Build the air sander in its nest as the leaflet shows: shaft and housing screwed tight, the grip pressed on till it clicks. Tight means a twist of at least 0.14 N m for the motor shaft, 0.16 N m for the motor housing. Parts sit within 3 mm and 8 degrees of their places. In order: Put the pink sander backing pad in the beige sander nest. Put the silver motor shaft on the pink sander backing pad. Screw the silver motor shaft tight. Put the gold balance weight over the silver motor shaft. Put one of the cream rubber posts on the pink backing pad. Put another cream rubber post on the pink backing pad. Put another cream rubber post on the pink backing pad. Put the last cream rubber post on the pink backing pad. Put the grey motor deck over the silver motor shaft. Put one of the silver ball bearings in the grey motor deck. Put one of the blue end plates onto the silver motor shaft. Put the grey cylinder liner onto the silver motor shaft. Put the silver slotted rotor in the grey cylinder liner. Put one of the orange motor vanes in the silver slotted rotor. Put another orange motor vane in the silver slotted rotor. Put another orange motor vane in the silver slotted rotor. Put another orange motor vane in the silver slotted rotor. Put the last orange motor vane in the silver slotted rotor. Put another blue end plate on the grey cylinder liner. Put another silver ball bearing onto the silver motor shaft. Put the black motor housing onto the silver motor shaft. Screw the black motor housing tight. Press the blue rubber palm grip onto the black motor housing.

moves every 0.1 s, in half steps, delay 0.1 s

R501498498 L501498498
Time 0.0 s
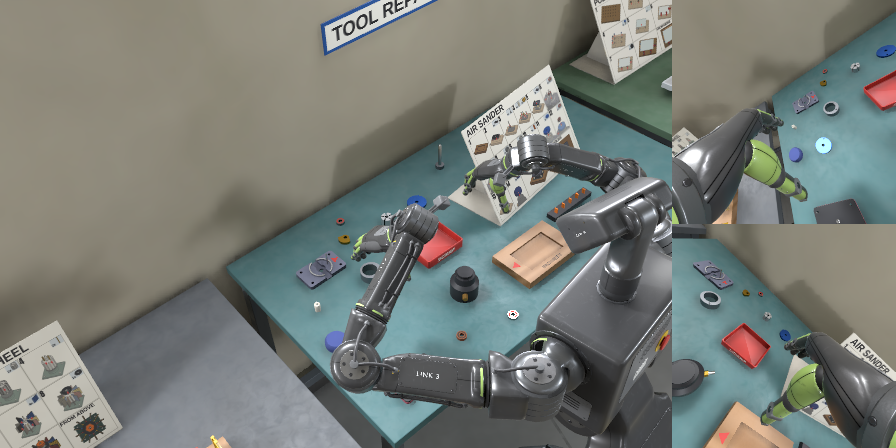C544 R567802574500600499429500570096t515488623i521606624m504606625r487607622l472604602e649791572 L502783509500600501572500430096t515512623i521394624m504394625r487393622l472396602e484767431

R501492498 L501492498
R501478496e497482501 L501478498e500482500
R501462496e497466501 L501462496e500466500
R501454498e498460499 L501454496e499460502
R501460498e501462498 L501462496e500462500
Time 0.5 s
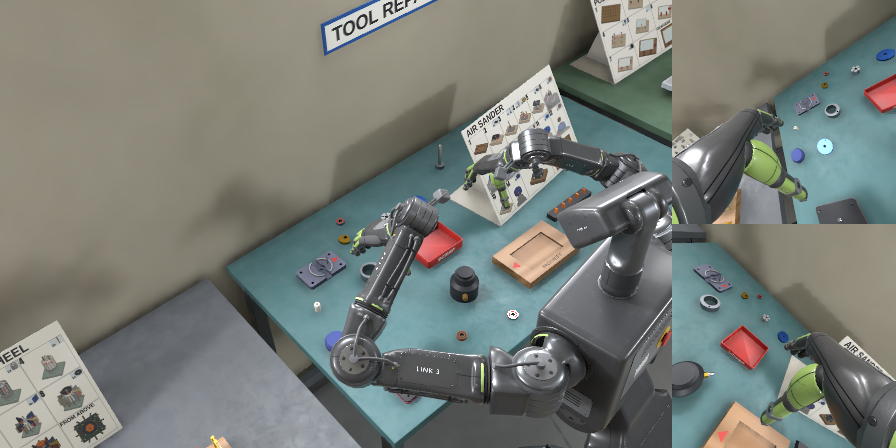C544 R567796574500600499429501570096t515488623i521606624m504606625r487607622l472604602e649787572 L501777509500600501572500430096t515512623i521394624m504394625r487393622l472396602e484763431

R501474498e503470499 L501474498e499470497
hold
R501498496
hold
hold
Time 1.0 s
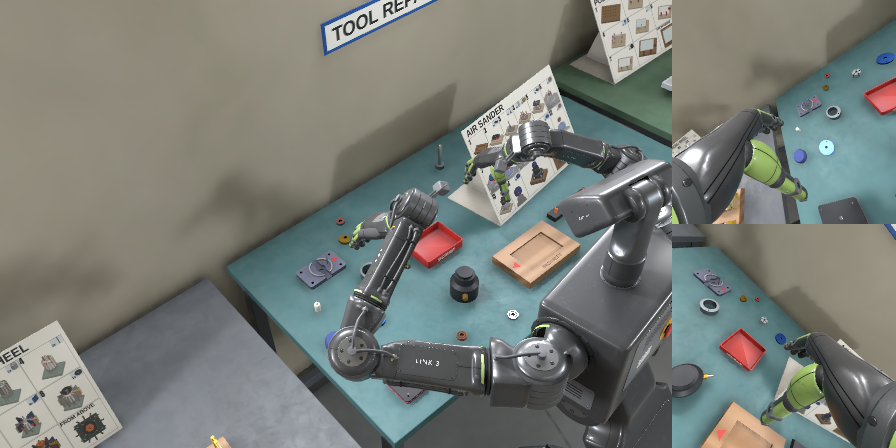C544 R567792574500600499429501570096t515488623i521606624m504606625r487607622l472604602e649781572 L501773509500600501572500430096t515512623i521394624m504394625r487393622l472396602e484757431

hold
R495498485 L499494485e498488482
R485500469 L499490468e496482464
R472502448e464492504 L498486446e499478444
R463506432502502501500e452478509 L495482430e498474429
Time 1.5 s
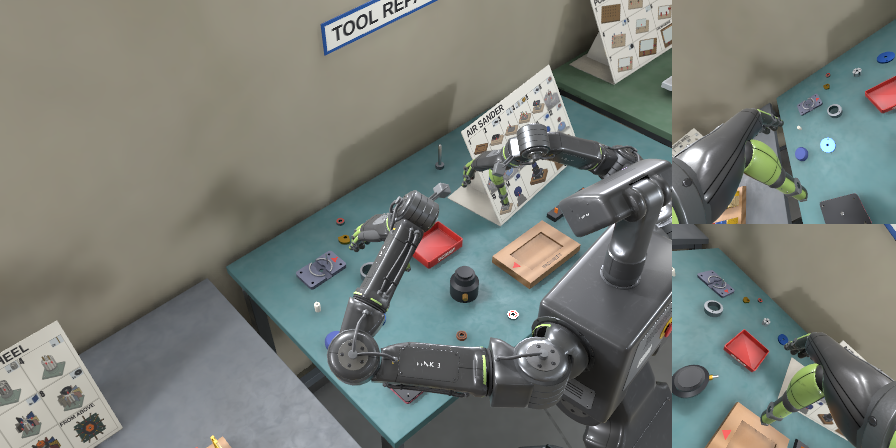C544 R564792570500600499429501570096t515488623i521606624m504606625r487607622l472604602e647782572 L501772505500600501571500430096t515512623i521394624m504394625r487393622l472396602e483755427

R455510418e440470508 L493480419e501482420
R451512410500502500500e428462506 L495478413
R448514407500504500500e420456505 L495476411
R449516410e412450496 L495476413
R449516410499502502500e407450486 L495476413
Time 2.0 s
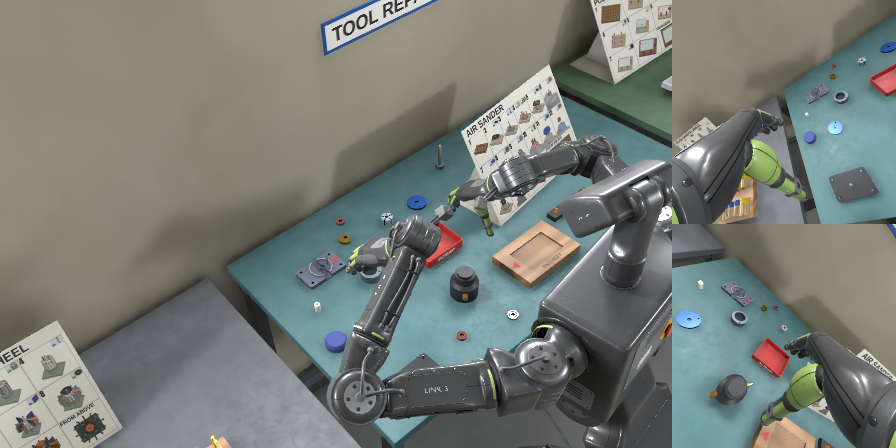C544 R550797544500600500430500572096t515488623i521606624m504606625r487607622l472604602e625770573 L499766481500600501572501430096t515512623i521394624m504394625r487393622l472396602e485751401

R451516410499504502500e406446479 L497476414
R452522409e402444472 L497476414
R451522410500504500500e402438459 L497476414
R453524411e405438449 L497476414
R455528412499504502500e407460439 L496476416
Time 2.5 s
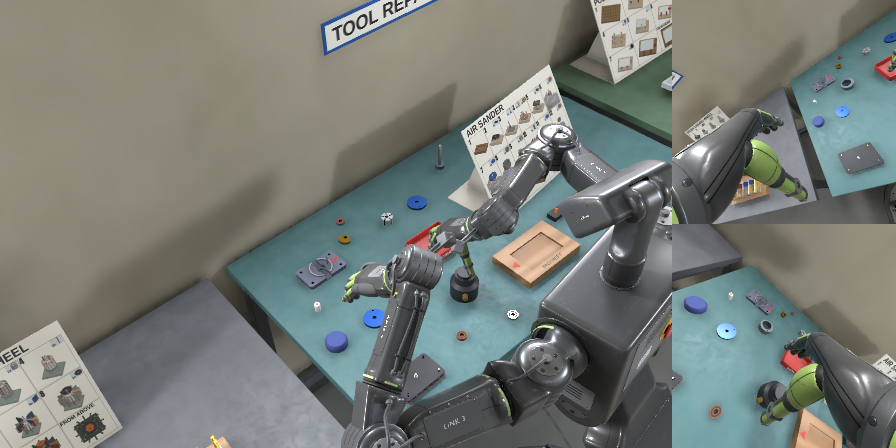C544 R538803523500600500433500574096t515488623i521606624m504606625r487607622l472604602e604757567 L497761460500600501572501430096t515512623i521394624m504394625r487393622l472396602e491752383

R454530414501504503500 L498476423
R455536416 L499482432
R455540418499502502500 L500484447
R456544421499504502500e431546427 L500488464
R459550424e441552426 L502492482
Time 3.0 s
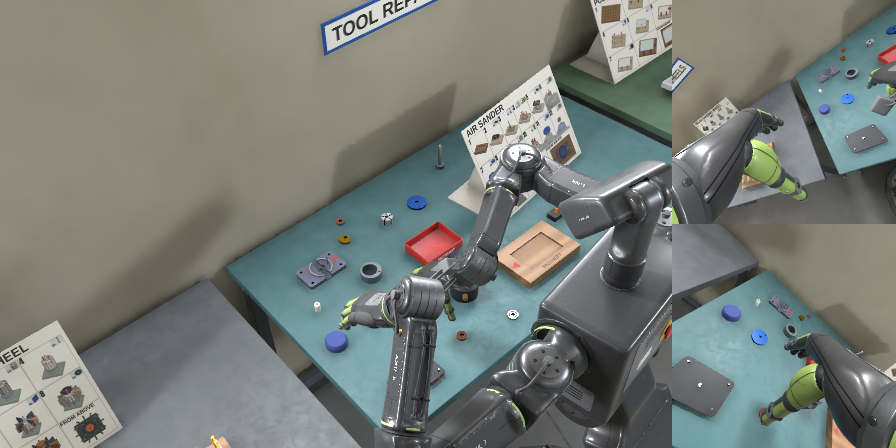C544 R523814497500600501436499576096t515488623i521606624m504606625r487607622l472604602e576758545 L496756440500600500572500430096t515512623i521394624m504394625r487393622l472396602e503755365

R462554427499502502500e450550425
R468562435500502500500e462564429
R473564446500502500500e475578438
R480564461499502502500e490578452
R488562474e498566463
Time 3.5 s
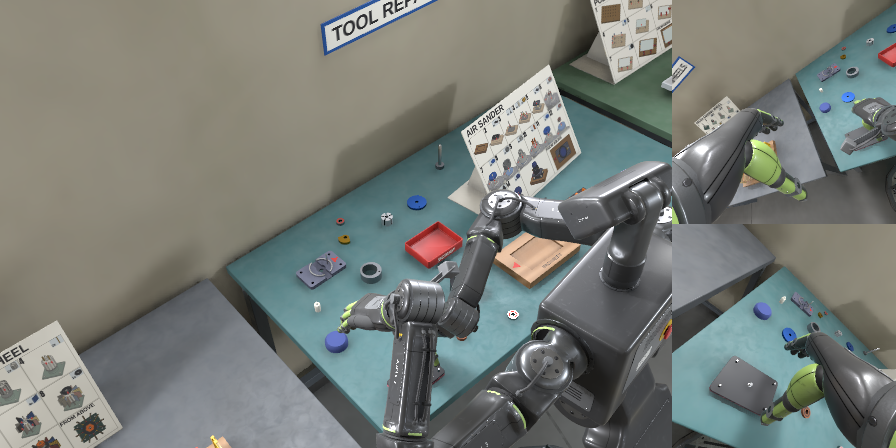C544 R514829482500600501437499578096t515488623i521606624m504606625r487607622l472604602e568772530 L495756440500600500572500430096t515512623i521394624m504394625r487393622l472396602e503756365

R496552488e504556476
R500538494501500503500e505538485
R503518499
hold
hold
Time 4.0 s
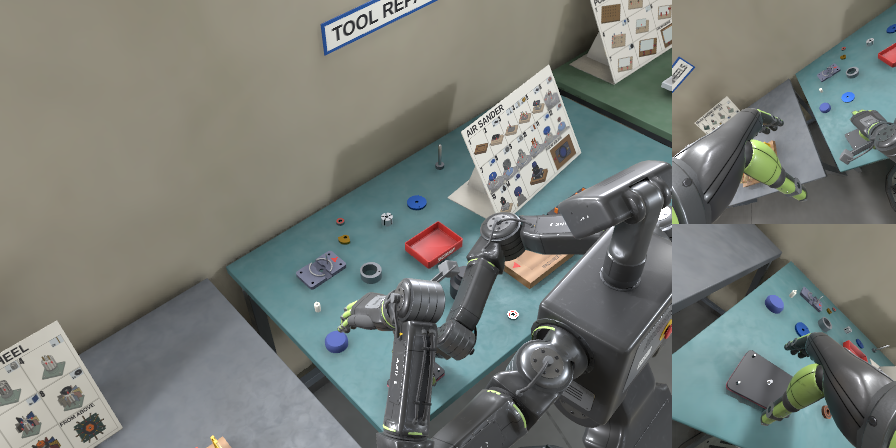C544 R513840479499600501437498578096t515488623i521606624m504606625r487607622l472604602e569784525 L495756440500600500572500430096t515512623i521394624m504394625r487393622l472396602e503756365

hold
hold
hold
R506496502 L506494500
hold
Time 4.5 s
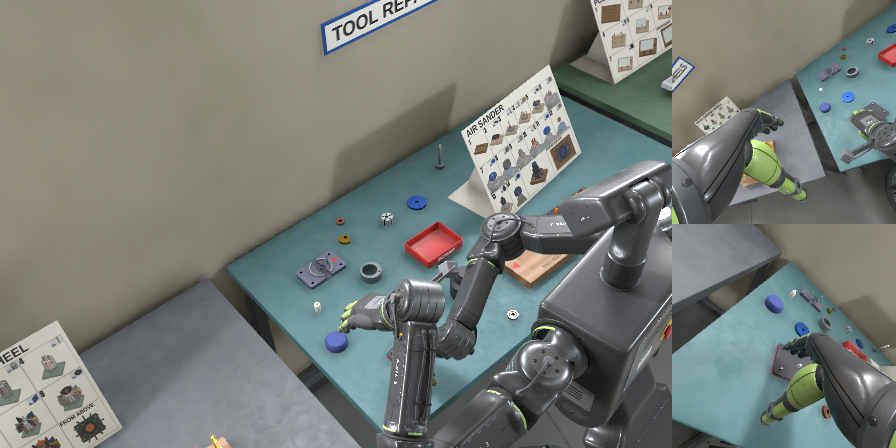C544 R513840479499600501438498578096t515488623i521606624m504606625r487607622l472604602e569784525 L496756440500600500572500430096t515512623i521394624m504394625r487393622l472396602e503756365

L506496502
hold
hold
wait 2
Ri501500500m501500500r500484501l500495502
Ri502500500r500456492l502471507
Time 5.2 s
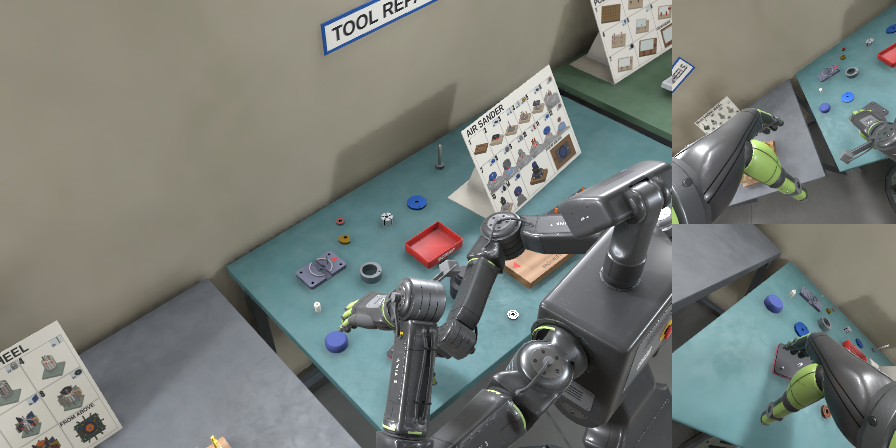C544 R513840479499600501438498578096t515488623i521606624m504606625r487606622l472604602e569784525 L496755440500600500572500430096t515512623i521394624m504394625r487393622l472396602e502755365

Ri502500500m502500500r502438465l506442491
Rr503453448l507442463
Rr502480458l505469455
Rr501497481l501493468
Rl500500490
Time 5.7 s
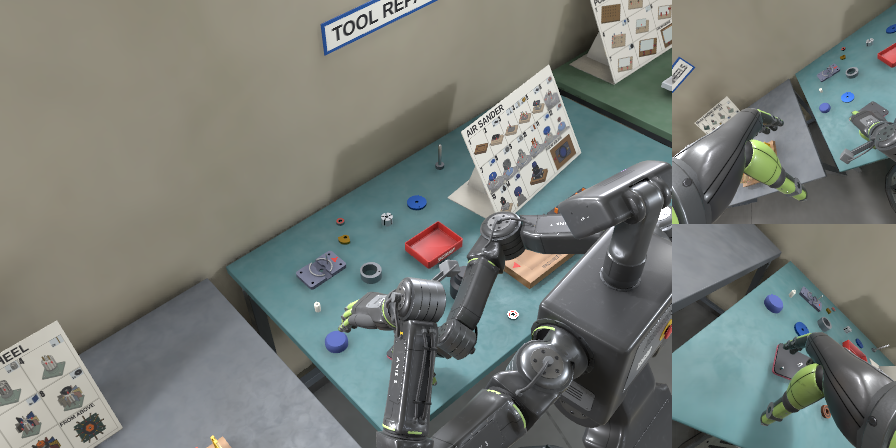C544 R513840479499600501438498578096t515488623i523606624m506606625r490540570l479539564e569784525 L496755440500600500572500430096t515512623i521394624m504394625r487393622l472396602e502755365

Rr500500498l501500498
R503496510500498500500r500500498l501500498
R504494525500496500500r500500498
R505492546498492499500r500500498e522510540
R505492563498486499500e535514557
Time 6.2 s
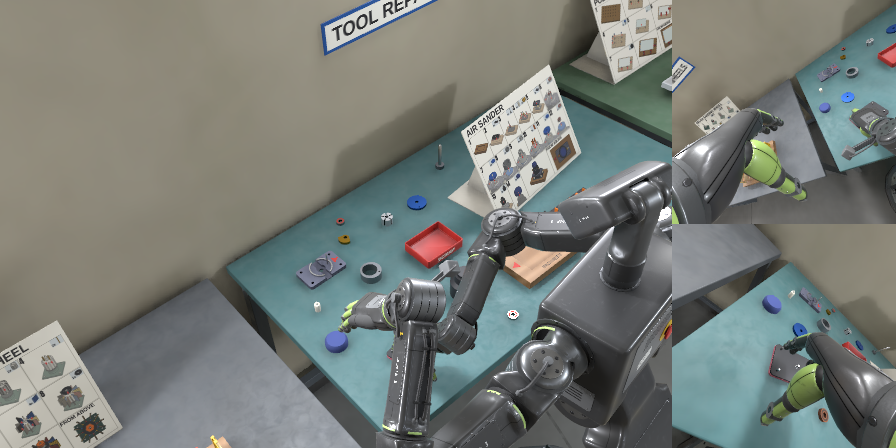C544 R513839484499600501435499576096t515488623i523606624m506606625r490539567l479538561e571785530 L496755440500600500572500430096t515512623i521394624m504394625r487393622l472396602e502755365

R505494570500482500500r500501499l500501499e537502562
R505496570500482500500
R504502554500486500500e526478547
R504508537500492500500
R504506518500496500500
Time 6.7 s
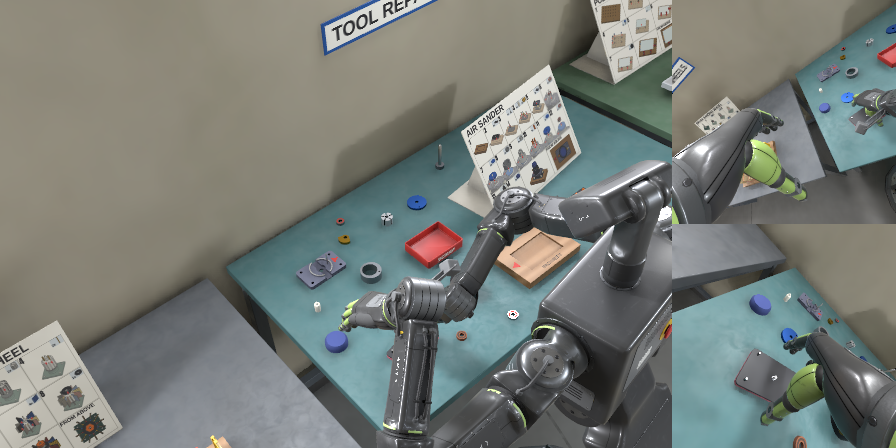C544 R514839499499600501426499567096t515488623i523606624m506606625r490540566l479539560e579783543 L496755440500600500572500430096t515512623i521394624m504394625r487393622l472396602e502756365

R502500505
hold
hold
R502514501
R499530502501498503500
R499538502
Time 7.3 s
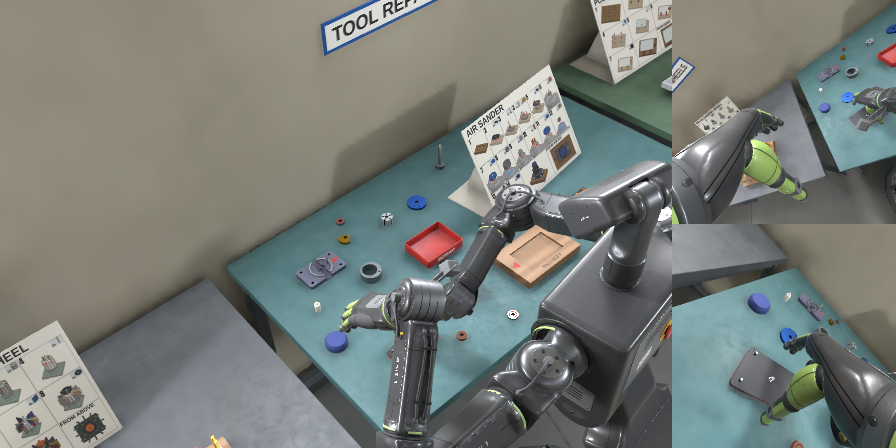C544 R514842501499600500425499566096t515488623i523606624m506606625r490540566l479539560e581784545 L496755440500600500572500430096t515512623i521394624m504394625r487393622l472396602e502756365

R502536501
R503520499
hold
R504498501
hold
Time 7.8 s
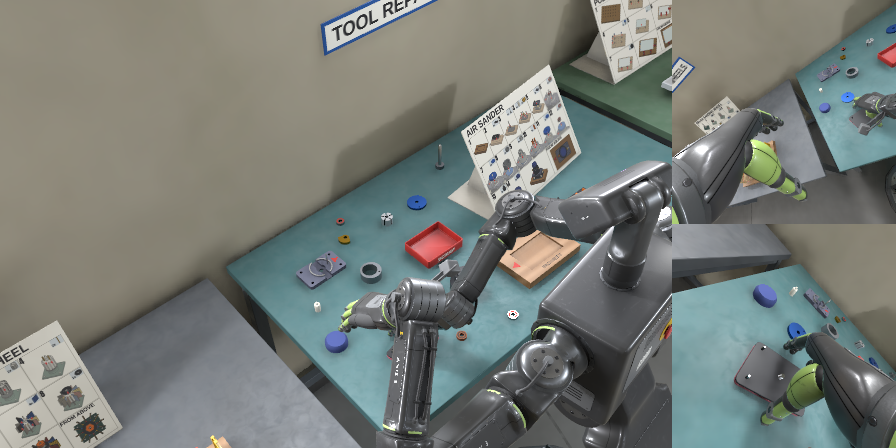C544 R513848501499600501424498565096t515488623i523606624m506606625r490540566l479539560e581786544 L496755440500600500572500430096t515512623i521394624m504394625r487393622l472396602e502756365

R502500501
R503504499
R503508499
R504508499
R504508501501500498500
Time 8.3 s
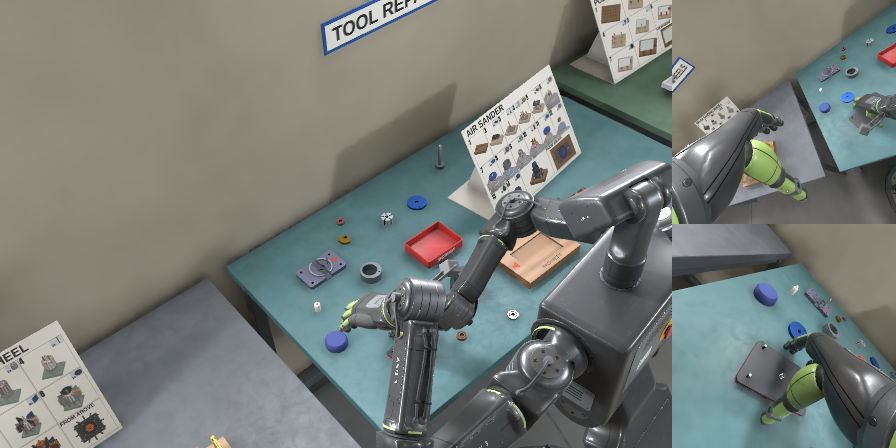C544 R513850501499600501424498565096t515488623i523606624m506606625r490540566l479539560e581787544 L496755440500600500572500430096t515512623i521394624m504394625r487393622l472396602e502756365

R502498501500500500500
hold
hold
R504498501
hold
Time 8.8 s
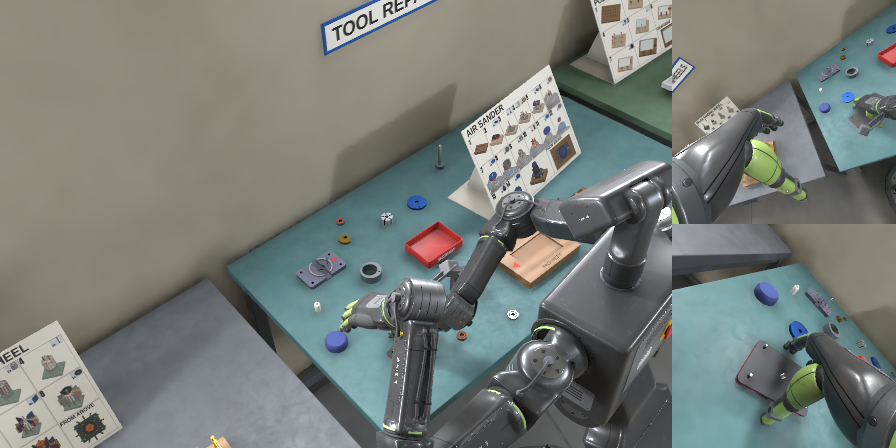C544 R513850501499600501424498565096t515487623i523606624m506606625r490540566l479539560e581787544 L496755440500600500572500430096t515512623i521394624m504394625r487393622l472396602e502756365

hold
R502496501t500503501i500497501m500498500
R502494501500502500500t500505501i500492501m500495500
Rm500495500
R503496499500500500500t500505501i501495500m500495500
Rt500506500i501496500m500495500
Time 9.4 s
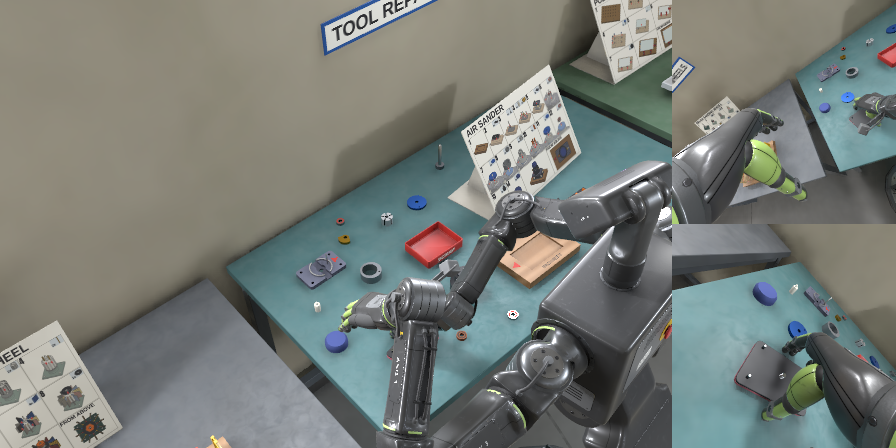C544 R513849501499600501425499566091t515493624i523597625m506601625r490540566l479539560e581786544 L496755440500600500572500430096t515512623i521394624m504394625r487393622l472396602e502756365

Rt500506500i500495500m500495500
Rt500505500i500495500m500495500
Rt500505500i500495500m500495500
Rt500506500i500495500m500495500
Ri500495500m500495500
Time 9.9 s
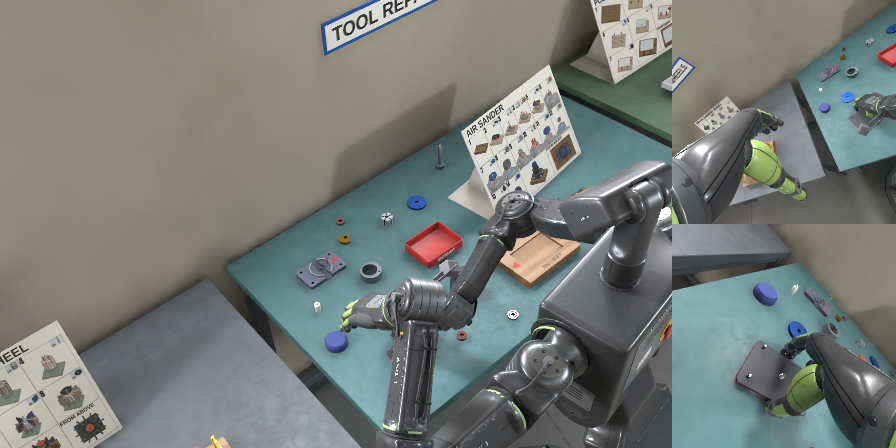C544 R513849501499600501425499566076t515501624i524590625m506594625r490540566l479539560e581786544 L496755440500600500572500430096t515512623i521394624m504394625r487393622l472396602e502756365

Rt500499500i500499500m500495500
Rm500495500
Rt500502500m501500500
Rt500512501i500495501m500497500r500500499l500500499
Rt501522500i499491500m500493499r500500497l500500497
Rt501527499i499487500m500489499
Rt501525498r500500497l501500497
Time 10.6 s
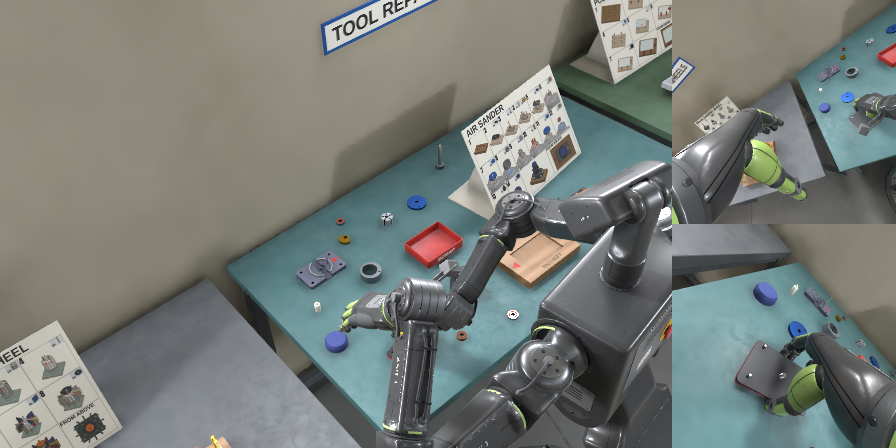C544 R513849501499600501425499566070t515504625i524588626m506589625r490540564l479539558e581786544 L496755440500600500572500430096t515512623i521394624m504394625r487393622l472396602e502756365

Rm500489499r500500497l501501498
Rr500500497l501501498
Rr500500497l500500498
hold
Rr500500497l500500498
hold
R504494501
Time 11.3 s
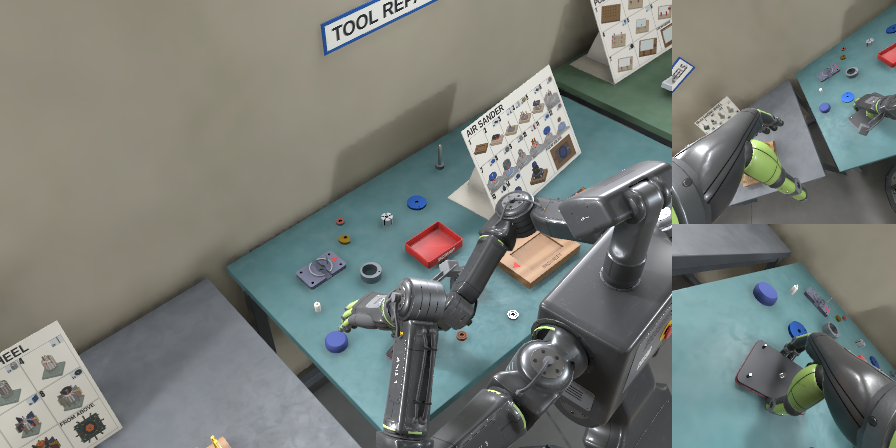C544 R513849501499600501425499566069t515504624i524588626m507589625r491540559l479540553e581786544 L496755440500600500572500430096t515512623i521394624m504394625r487393622l472396602e502756365

R504482501500504500500r499501499l500501499
R506466502500510500500
R513448505500522500500
R522438514500534500500t502524499m499488499r500501499l500501499
R537438526500544500500e494468506
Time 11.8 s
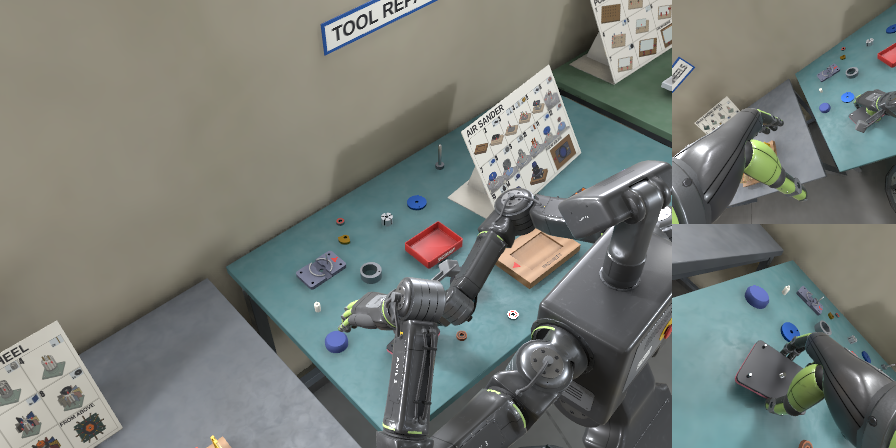C544 R515841502499600501433499574069t515504624i524588626m507589625r490541557l478541552e580783544 L496755440500600500572500430096t515512623i521394624m504394625r487393622l472396602e502756365

R551444535500552500500e495452513
R562450546500562500500r500502499e495442513
R569458552500568500500e503438520
R572466553500572500500e506438519
R572472553501574498500e512444521
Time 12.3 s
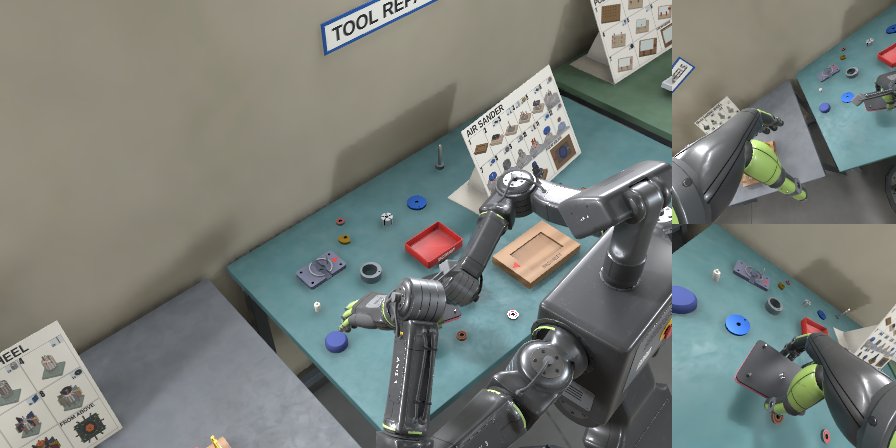C544 R528829512499600501475499597069t516504625i524588626m506589625r490543556l478542551e580771548 L496755440500600500572500430096t515512623i521394624m504394625r487393622l472396602e502756365

R571478551501574498500e514446520
R569484550501574498500e520446520
R567488551500574500500e524444521
R567490551500576500500e530444523
R567492549498576499500t500524498e533438520
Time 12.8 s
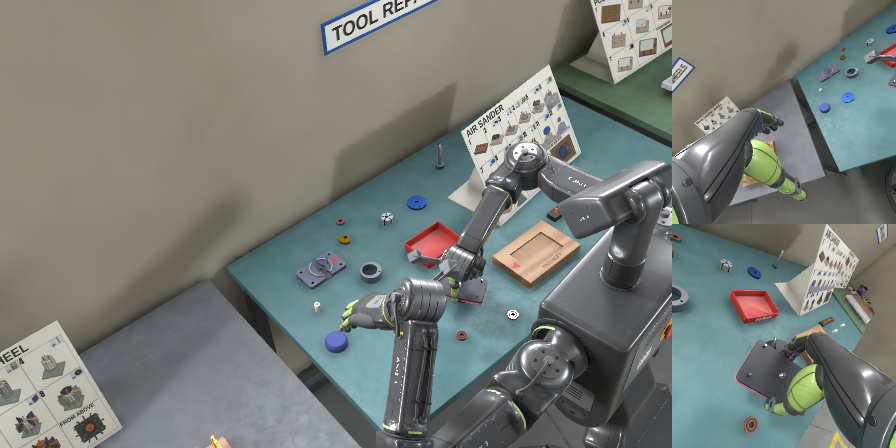C544 R548824527500600502548499588069t516504625i524588626m506589625r490543556l478542551e587754556 L496755440500600500572500430096t515512623i521394624m504394625r487393622l472396602e502756365

R567494549498574499500e542450525
R567496549500574500500e544458524
R567498549500576500500e551456524
R567500551498576499500e558472529
R569502552498574499500e571496538
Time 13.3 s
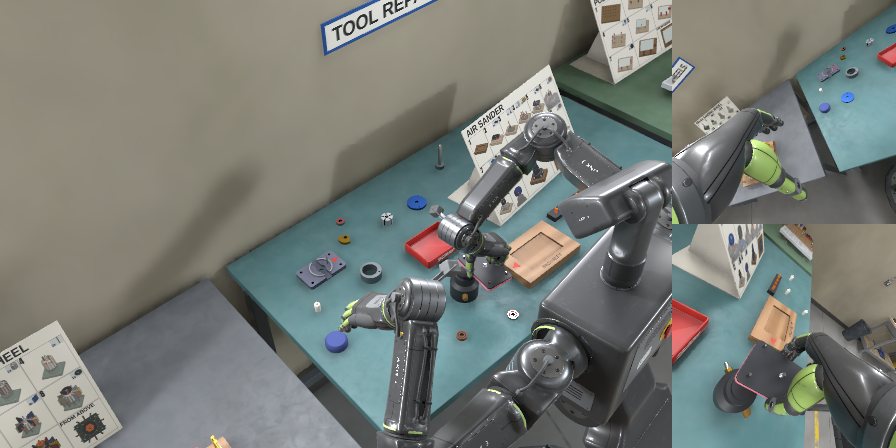C544 R565824540501600501593499536069t515504624i524588626m506589625r490543556l478542551e601742563 L496755440500600500572500430096t515512623i521394624m504394625r487393622l472396602e503756365

R570504553500572500500e580506539
R573508551500572500500e590522540
R572510553500572500500
R576514555498572499500
R579520558500572500500
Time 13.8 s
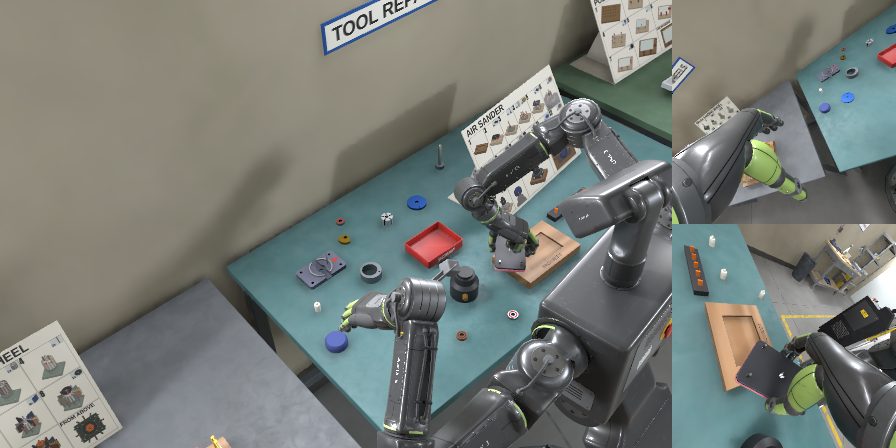C544 R582826553501600500597499475069t515504624i524588626m506589625r490543556l478542551e621745572 L496755440500600500572500430096t515512623i521394624m504394625r487393622l472396602e503756365

R579528558500568500500
R569534550500558500500
R556538539500546500500e570538501
R534538525500530500500
R515532512500518500500
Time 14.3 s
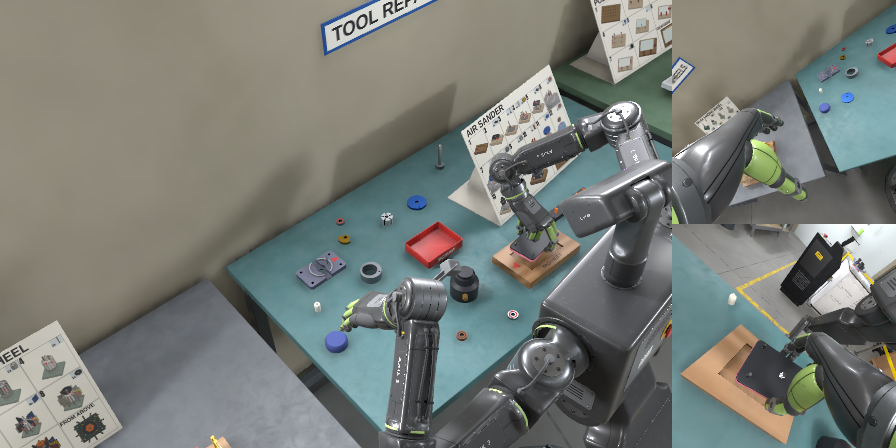C544 R602835568501600499564498424069t515504624i524588626m506589625r490543556l478542551e647755574 L496755440500600500572500430096t515512623i521394624m504394625r487393622l472396602e503756365

R503516503502508501500
R503504499
hold
hold
hold
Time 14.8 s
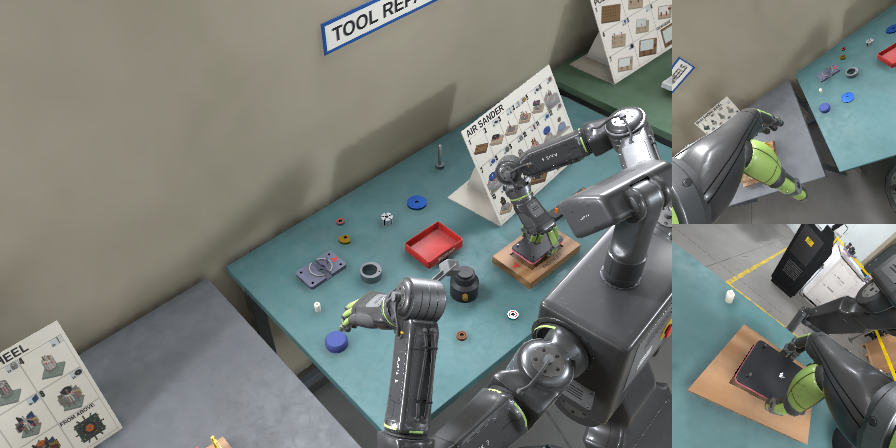C544 R603839569501600499560499420069t515504624i524588626m506589625r490543556l478542551e648756574 L496755440500600500572500430096t515512623i521394624m504394625r487393622l472396602e503756365

hold
R501498498
R499498497
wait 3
R503500499
R503506499498500499500
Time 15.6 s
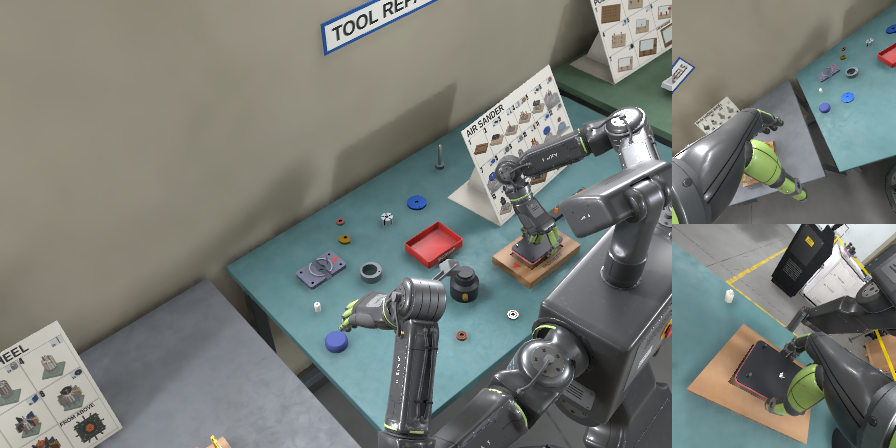C544 R602839568501600499560499420069t515504624i524588626m506589625r490543556l478542551e647756575 L496755440500600500572500430096t515512623i521394624m504394625r487393622l472396602e503756365

R503510499
R502510501497500501500
R502508501497500501500
R503508499
R503508499
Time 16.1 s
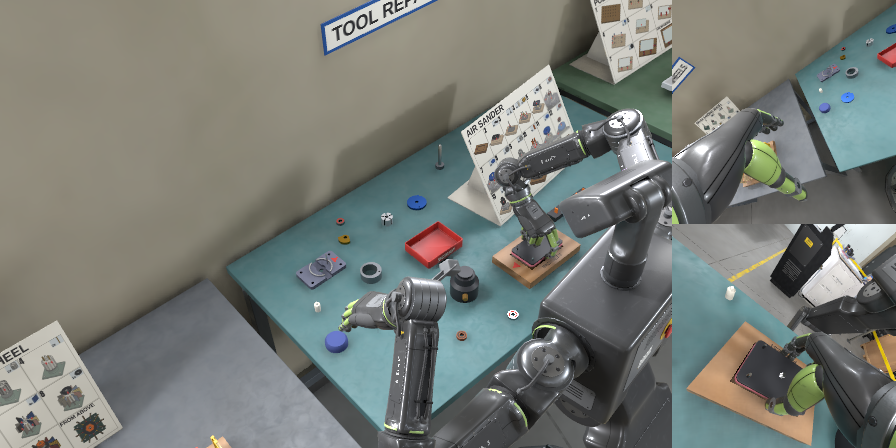C544 R602841569501600497560497420069t515504624i524588626m506589625r490543556l478542551e647758575 L496755440500600500572500430096t515512623i521394624m504394625r487393622l472396602e503756365

R503510499
R503510499
R503498499
hold
hold
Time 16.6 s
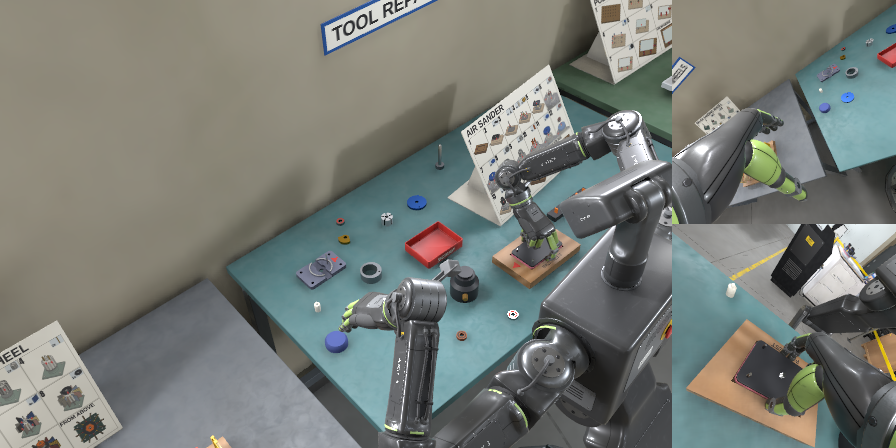C544 R603843568501600498560498420069t515504624i524588626m506589625r490543556l478542551e646758575 L496755440500600500572500430096t515512623i521394624m504394625r487393622l472396602e503756365

hold
hold
hold
R501498498498502499500t500522499i500489500m500490499
Rt500510500i500495500m500495500
Rt500499500i500501500m500501500
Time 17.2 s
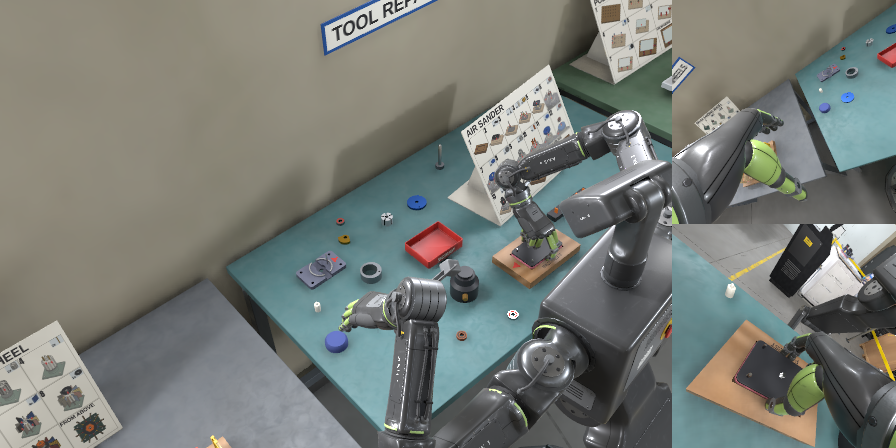C544 R602843568501600497559497420070t515504624i524589626m506589626r490543556l478542551e646758575 L496755440500600500572500430096t515512623i521394624m504394625r487393622l472396602e503756365

Rt500497500i500503500m500502500
Rt500496500i500504500m500504500
Rt500490500i500508501m500511500r500499502l500499501
Rt500490500i500509500r500498506l500499503
Rt500495499m500506499r500499505l500498503
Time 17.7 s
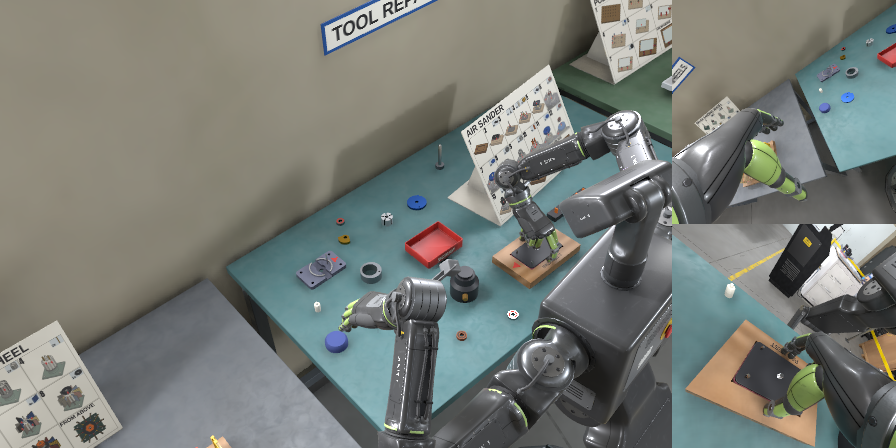C544 R602843568501600497560497420091t515493624i524598626m506599626r490542558l478541552e646758575 L496755440500600500572500430096t515512623i521394624m504394625r487393622l472396602e503756365

R503496499t500501500r500499503l501498506
R503484499500498500500r500500502l500500503
R502468501500496500500r500500502l500500503
R494454504502488501500r500500502l500500502
R481446510502480501500r500500502
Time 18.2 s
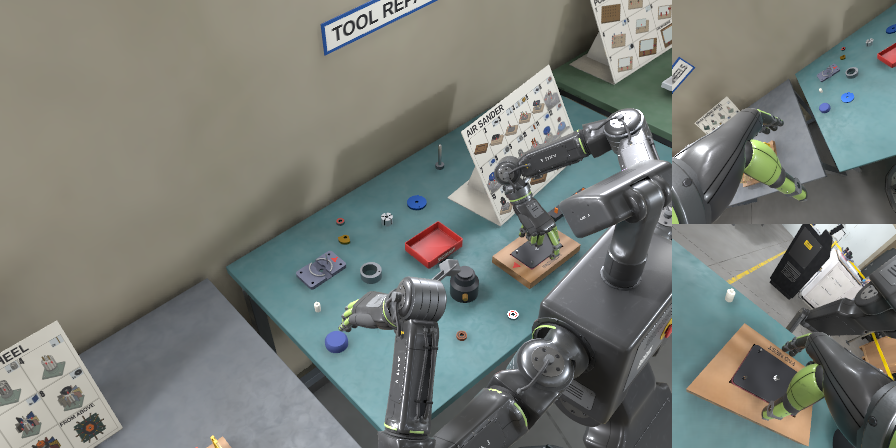C544 R602837569501600497563497422092t515493624i524600626m506601625r490541563l478540558e647756575 L496755440500600500572500430096t515512623i521394624m504394625r487393622l472396602e503756365

R465444520500468500500r500500502
R451448529500458500500r500500502l501500501
R433450540502448501500
R422456547502438501500r500499501
R419462548502434501500e402476484
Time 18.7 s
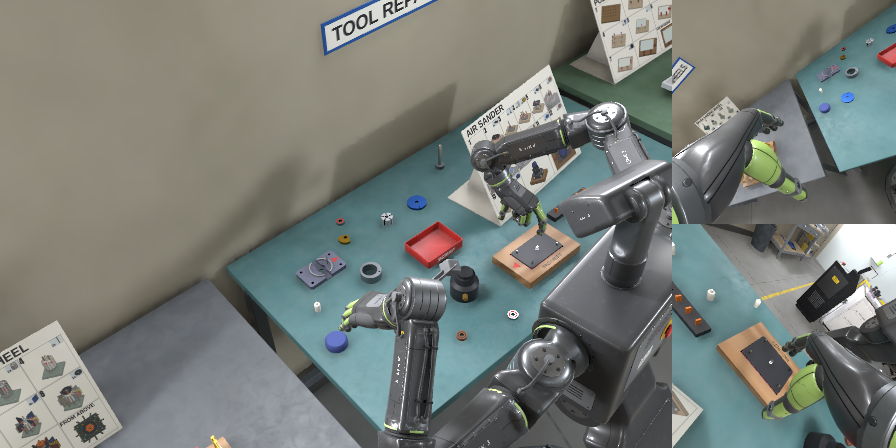C544 R589825577501600498587498450092t515493624i524600626m506601625r490541565l479539559e635751574 L496755440500600500572500430096t515512623i521394624m504394625r487393622l472396602e503756365

R419470548502432501500e406480479
R421474548502430501500
R423480549502430501500
R421484550503432503500
R417488553503432503500
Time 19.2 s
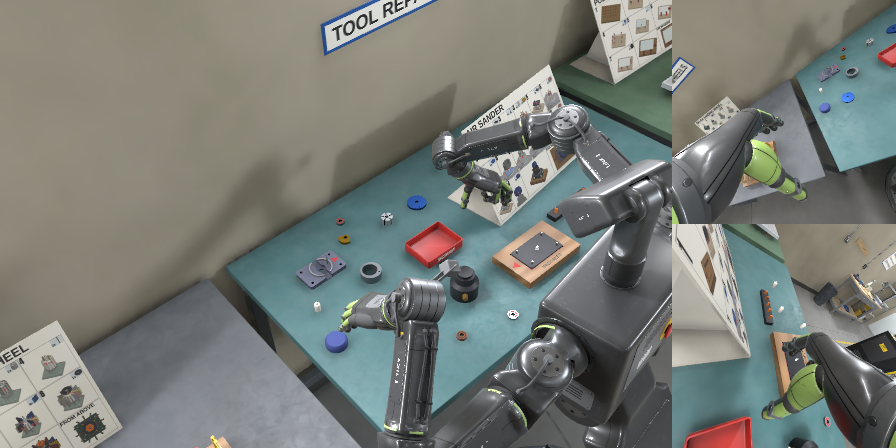C544 R564817592501600499598499518092t515493624i524600626m506601625r490540566l479539559e608747568 L496755440500600500572500430096t515512623i521394624m504394625r487393622l472396602e503756365

R414494557502432501500
R412498556502436501500
R422506551501446503500
R436512543501458503500
R457518531503470503500
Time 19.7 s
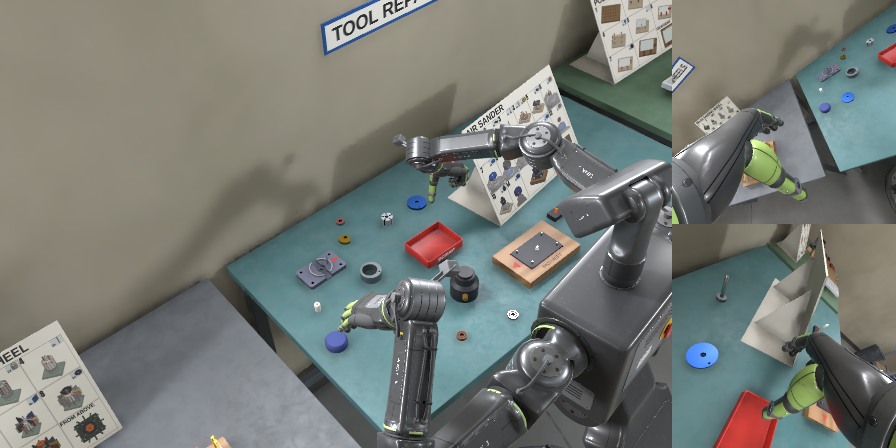C544 R544818604501600499578500563092t515493624i524600626m506601625r490540566l479539559e594751561 L496755440500600500572500430096t515512623i521394624m504394625r487393622l472396602e503756365

R476520519503482503500
R492514510501490503500
R501504503
hold
hold
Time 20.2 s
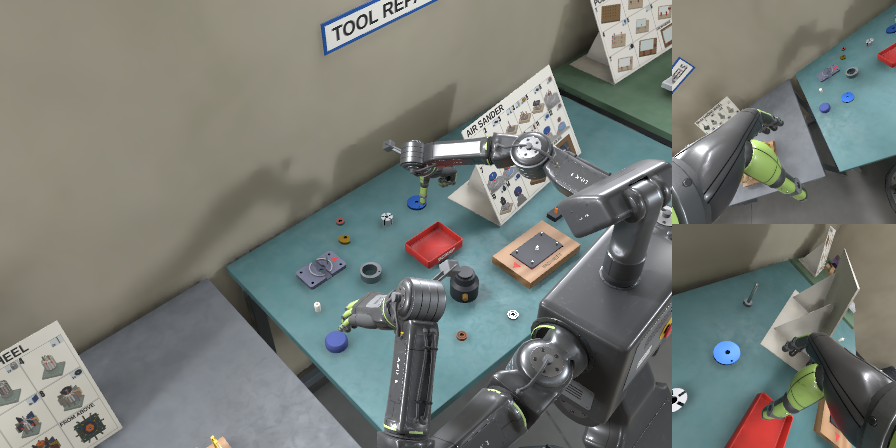C544 R539821608500600500569500572092t515493624i524600626m506601625r490540566l479539559e590755558 L496755440500600500572500430096t515512623i521394624m504394625r487393622l472396602e503756365

hold
hold
R504500499
hold
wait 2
B503500500
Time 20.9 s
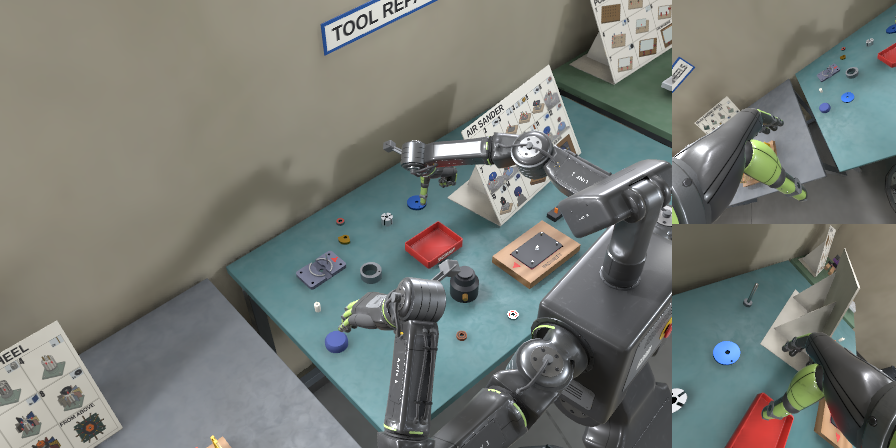C544 R539821608500600500569500572092t515493624i524600626m506601625r490540566l479539559e590755558 L496755440500600500572500430096t515512623i521394624m504394625r487393622l472396602e503756365

B512500500
B525499500
B536499500
B543499500
B546499499
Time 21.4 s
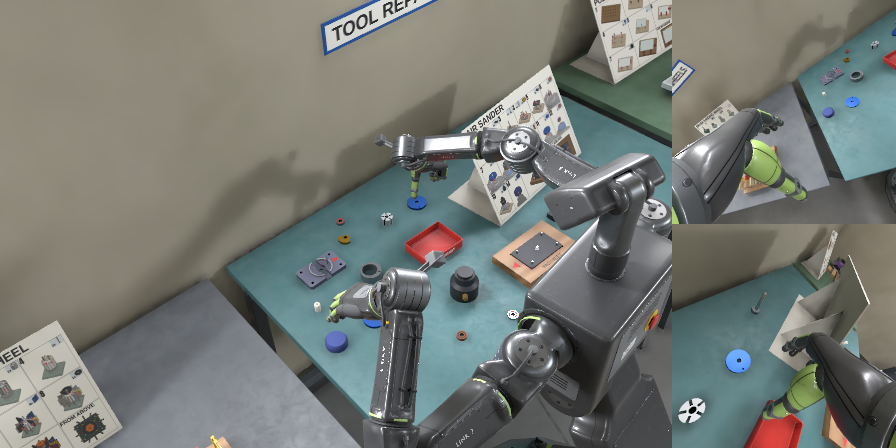C544 R531821616499600500569500572092t515493624i524600626m506601625r490540566l479539559e583755565 L488755448500600501572501430096t515512623i521394624m504394625r487393622l472396602e496756372

B544499499
R507494498 B537499500
B527499500
B514499500
hold
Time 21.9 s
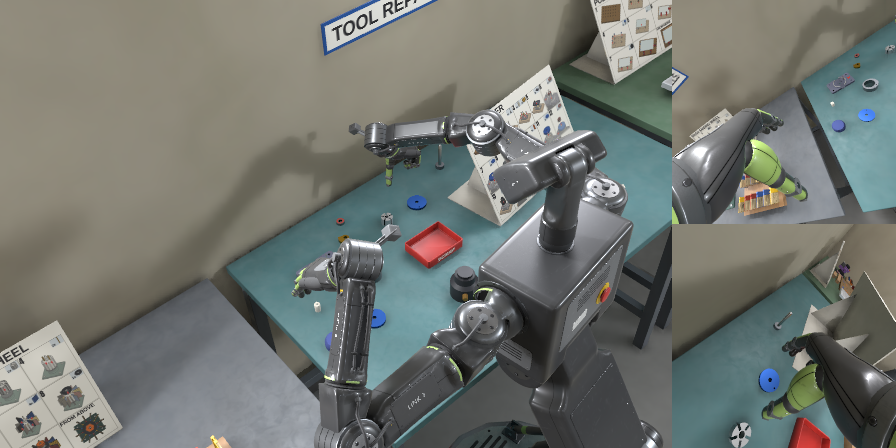C544 R516822631500600500570500572092t515493624i524600626m506601625r490540566l479539559e569754581 L473756463500600500571500430096t515512623i521394624m504394625r487393622l472396602e482756386

hold
hold
hold
hold
hold
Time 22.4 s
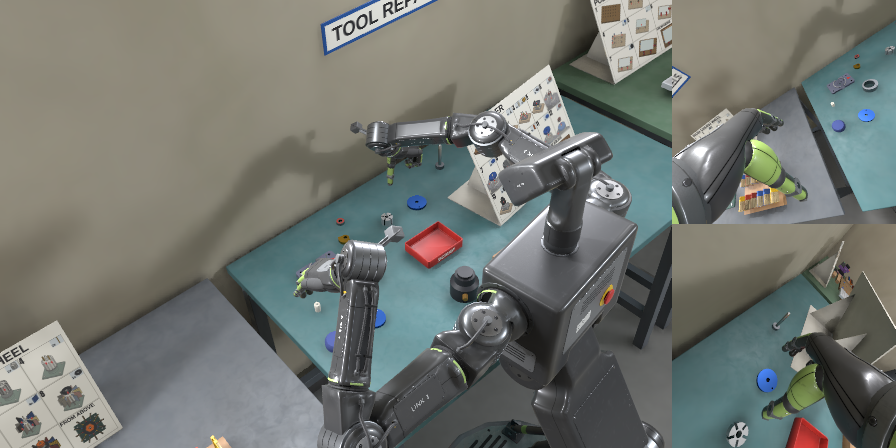C544 R518821630500600500570500572092t515493624i524600626m506601625r490540566l479539559e568755581 L474755462500600500572500430096t515512623i521394624m504394625r487393622l472396602e481756387

hold
hold
hold
hold
R511498506507504505500
